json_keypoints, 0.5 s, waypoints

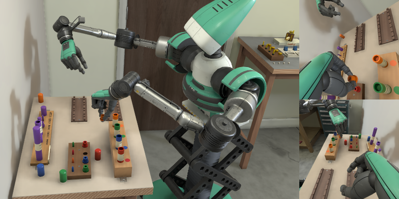R 530 -270 186, -48 31 -82, 53 85 0, 21, tips 15 22 124, 15 72 126, 7 43 74, -10 40 66, -22 39 60. L 558 28 134, 19 -1 -98, -23 97 -5, 3, tips 15 -34 124, 16 -59 125, 7 -45 63, -10 -42 56, -22 -42 50. Base. Camera 956 1001 843, -45 -73 -51, -88 47 9
{"right": {"points": [588.1, -306.8, 284.2, 519.2, -287.2, 185.7, 540.9, -252.7, 185.8], "thumb": [15.0, 22.0, 124.2], "index": [15.1, 72.0, 125.7], "middle": [6.7, 43.4, 73.9], "ring": [-10.2, 40.1, 66.0], "little": [-21.5, 39.2, 59.6]}, "left": {"points": [535.0, 28.9, 251.9, 555.1, 39.0, 133.4, 560.2, 16.9, 134.6], "thumb": [15.2, -34.0, 124.3], "index": [15.9, -58.8, 125.3], "middle": [6.7, -44.6, 62.5], "ring": [-9.7, -42.4, 55.8], "little": [-22.1, -41.9, 50.5]}, "base": [0.0, 0.0, 0.000]}

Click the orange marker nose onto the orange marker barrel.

{"right": {"points": [588.1, -306.9, 284.3, 519.3, -287.2, 185.8, 541.0, -252.8, 186.0], "thumb": [15.3, 22.3, 124.2], "index": [15.5, 72.5, 124.9], "middle": [6.7, 43.5, 74.1], "ring": [-10.3, 40.1, 65.2], "little": [-21.2, 39.2, 59.8]}, "left": {"points": [468.6, -6.9, 256.5, 488.3, 1.7, 138.0, 492.8, -17.8, 139.1], "thumb": [16.1, -46.2, 120.3], "index": [17.7, -47.8, 121.4], "middle": [6.6, -44.8, 62.5], "ring": [-9.8, -42.2, 55.9], "little": [-21.7, -41.5, 50.7]}, "base": [-0.1, -0.1, 0.000]}
